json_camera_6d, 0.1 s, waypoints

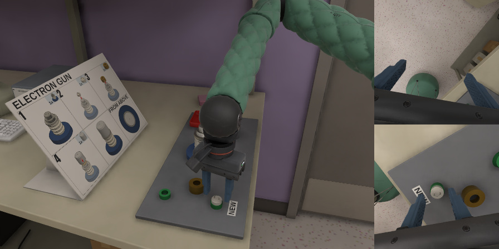R 73 164 723, 2 87 49, -87 -23 43, 44. L -274 117 295, 2 87 49, -10 -49 87, 110. Camera 557, -2 -87 -49
{"right": {"position": [0.073, 0.164, 0.723], "rotation": [-0.486, 0.439, -0.756, -0.874, -0.225, 0.431], "gripper": 0.044}, "left": {"position": [-0.274, 0.117, 0.295], "rotation": [-0.995, 0.066, -0.081, -0.103, -0.488, 0.867], "gripper": 0.110}}

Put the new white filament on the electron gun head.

{"right": {"position": [0.073, 0.178, 0.732], "rotation": [-0.486, 0.437, -0.757, -0.874, -0.223, 0.432], "gripper": 0.044}, "left": {"position": [-0.274, 0.117, 0.295], "rotation": [-0.995, 0.066, -0.081, -0.103, -0.489, 0.866], "gripper": 0.110}}
